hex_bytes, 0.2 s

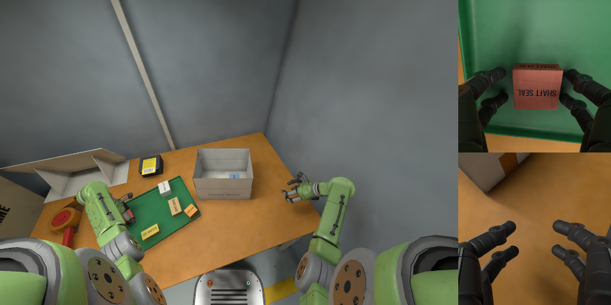R 300 699 372, -41 82 40, 71 0 71, 45, tips 19 -30 146, 18 31 147, -18 31 147, -18 -30 147. L -521 794 276, 1 100 0, 68 -1 -74, 75, tips 18 47 147, 18 -44 147, -18 -44 147, -18 43 147. Base. Head 0 48. Camera 816, 0 74 67, 100 0 0

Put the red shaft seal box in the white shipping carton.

800800800800800800A498008008008008008008008008008008008007FE80180D8008008007678007FC80080080080080080080080080D800800800800800800
